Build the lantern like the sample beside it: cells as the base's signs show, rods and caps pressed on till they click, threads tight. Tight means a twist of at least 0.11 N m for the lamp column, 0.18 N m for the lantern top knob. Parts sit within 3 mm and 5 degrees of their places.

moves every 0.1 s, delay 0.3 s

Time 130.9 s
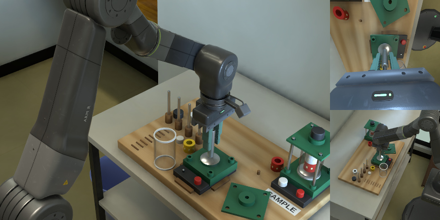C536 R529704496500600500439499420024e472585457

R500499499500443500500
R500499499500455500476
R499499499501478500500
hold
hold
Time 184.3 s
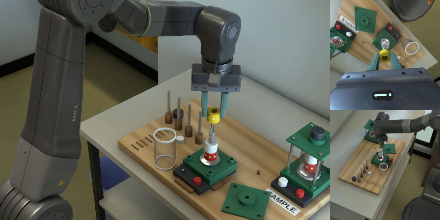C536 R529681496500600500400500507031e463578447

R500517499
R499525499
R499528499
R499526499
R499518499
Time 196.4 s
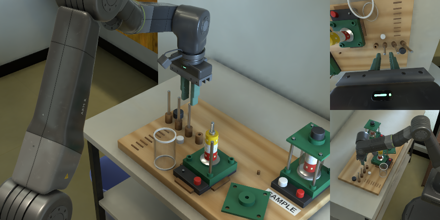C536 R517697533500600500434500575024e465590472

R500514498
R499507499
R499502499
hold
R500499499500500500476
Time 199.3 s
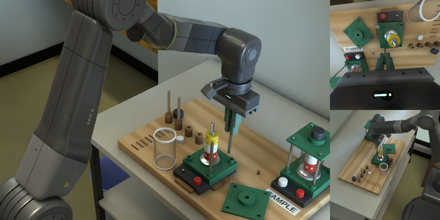C536 R542694496499600500434499575007e475586456

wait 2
R499499499
R499500499
R498502500
R498505500
R499507500
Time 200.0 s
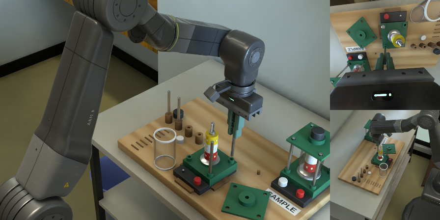C536 R543695495500600500434500575007e476586455

R500508499
R500508499
R499508499
R499507499
R499506499500500499500
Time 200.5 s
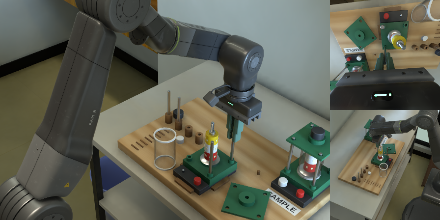C536 R543698495500600500434500575007e477587456

R499509499
R499510499
hold
R499507499
R499502499
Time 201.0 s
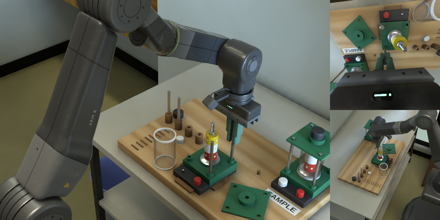C536 R543700495501600500434500575007e478587457

R499500498
R499499498
hold
hold
R499499499500500501513
hold
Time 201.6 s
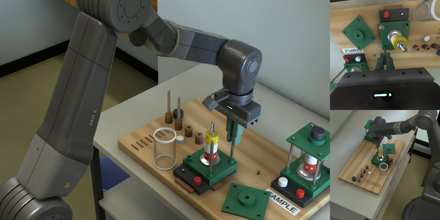C536 R543700495501600501434500575007e478587457

hold
hold
R499500499
hold
R499495499
R499486499
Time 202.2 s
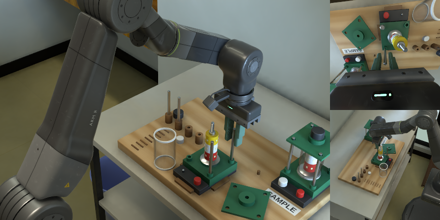C536 R543700495500600501434500575020e478587456

R500475500500500499517
R499466500
R495468503500500500500
R490479508
R483494516
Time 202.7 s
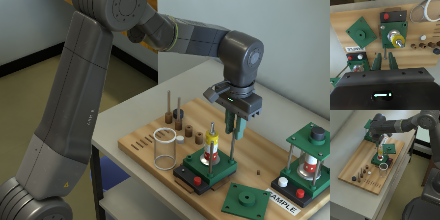C536 R543693495501600500434500575020e476585455

R474507524
R467519530
R463527533
R463532533
R464535532
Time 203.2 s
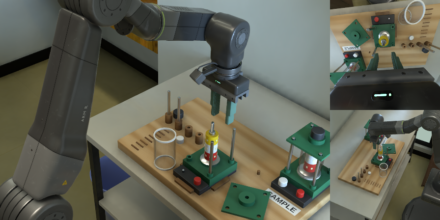C536 R534688504500600500434500575037e470583454

R467536529
R472537525
R480533518
R489526509
R495516503
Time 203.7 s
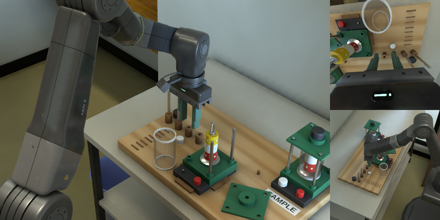C536 R515707521500600500434500575037e466588468

hold
hold
R500499498
hold
hold
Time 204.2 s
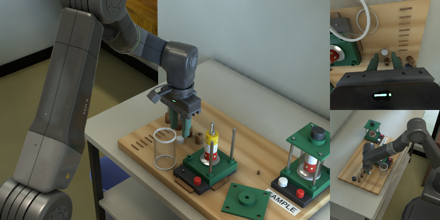C536 R510717526500600500434500575037e466593476

R500507499
R501514499
R501517499
R500514499500500500500
R499508499
hold
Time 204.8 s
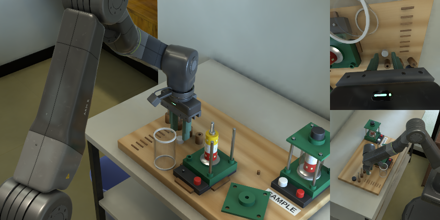C536 R511720525500600500434500575037e467595478

hold
R500499499500500500463
hold
hold
hold
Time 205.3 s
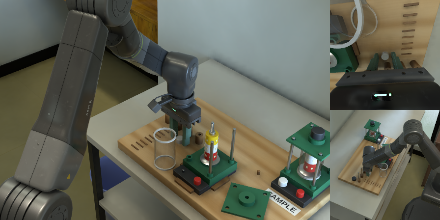C536 R511725525500600500434500575037e469597480

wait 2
R499490499
R499479498
R500464497
R500455494
R500456487
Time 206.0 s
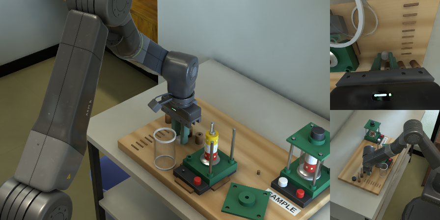C536 R511723525500600500434500575021e468596479

R501464477
R502474464
R502482454
R501487447
R501492446
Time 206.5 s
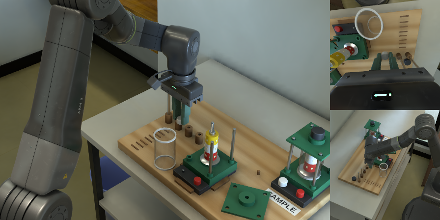C536 R511703520500600500434500575021e463586466

R501503456
R501515469
R501530484
R500539494
R500535499
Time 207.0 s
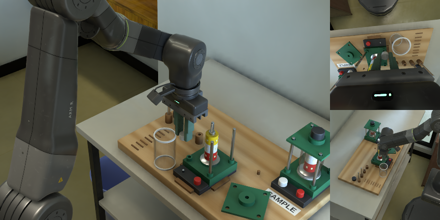C536 R512697494500600501434500575021e459578449

R500524500
R499512499
hold
R499499499
hold
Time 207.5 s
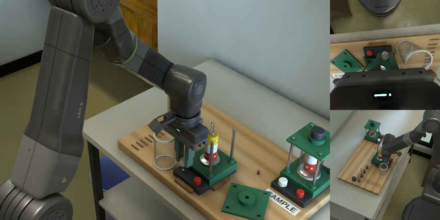C536 R512714490500600500434500575021e466582456

R500500500
R500502500
R500504500
R500506500
R499507499
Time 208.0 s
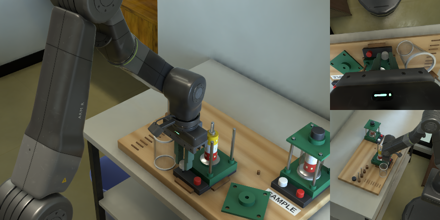C536 R512715490500600500434500575021e466583457

R499508499
R499509499
R500507499
R500505499
R500508500
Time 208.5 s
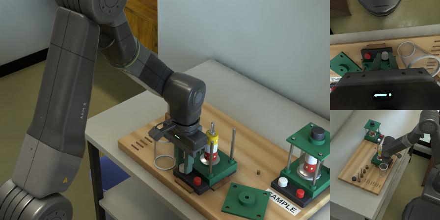C536 R512719490500600500434500575021e468584459

R500511500
hold
hold
R500503499
R500499499
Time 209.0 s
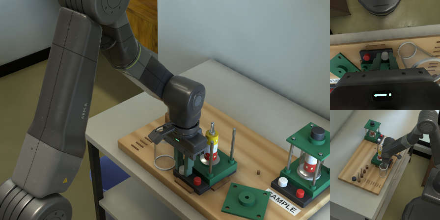C536 R512721490500600500434500575022e469586461

R500498499
hold
hold
R500498499500500500511
hold
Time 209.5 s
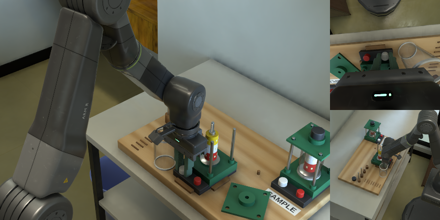C536 R512721490500600500434500575021e469586461

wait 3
R499499499
R499495499
R499487499
R499475499500500500492
R499461500
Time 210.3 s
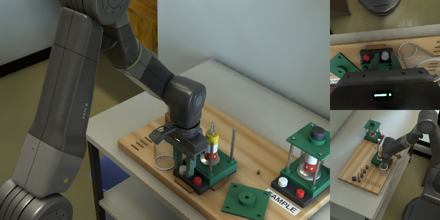C536 R512721490500600500434500575032e469585461

R499455502
R499456505
R499465516
R499476530
R498487543
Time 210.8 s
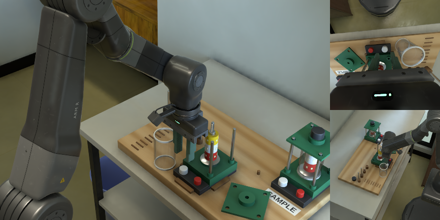C536 R512705490500600500434500575029e461579451

R498493552
R497496557
R497497558
R497498555
R497499551
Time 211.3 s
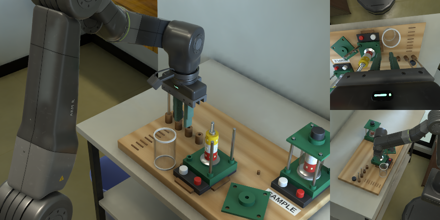C536 R511693509500600500434500575024e459580455

R498502540
R499507524
R499508510
R499504503
hold
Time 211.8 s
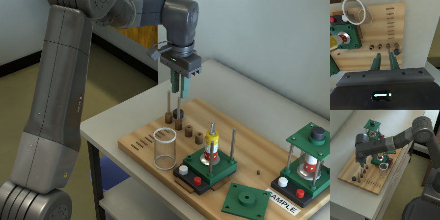C536 R510693538500600499434501575024e462589473

hold
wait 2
R500499498
R501499498
hold
hold
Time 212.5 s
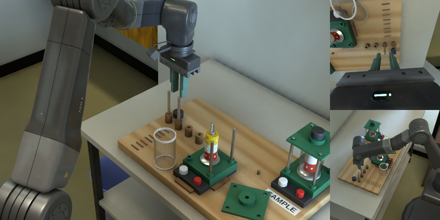C536 R510695541500600500434500575024e462591475

hold
R499506498
R499513498
R500521499
R500525499
R500523499
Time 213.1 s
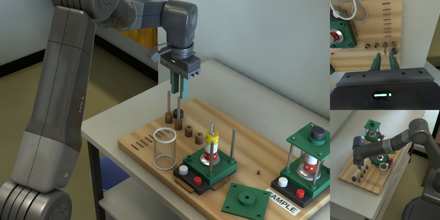C536 R510697540500600500434500575024e463592475

R499515499
R499506499
R500501498
hold
R500499499500500500476
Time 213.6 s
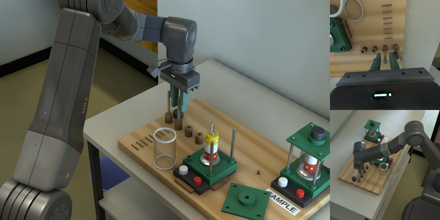C536 R510708540500600500434500575024e465595480

hold
hold
hold
hold
hold
hold
